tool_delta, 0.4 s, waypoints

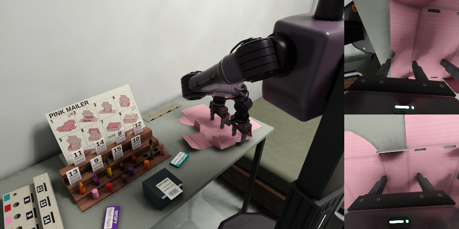R 248 811 1144, 1 100 0, 46 0 -89, 85. L 331 797 985, 4 100 8, -45 -5 89, 59. Base. Camera 1606, -1 55 84, 100 1 0

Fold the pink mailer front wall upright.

R500500512500500500501 L501534470503487499470 B500500500
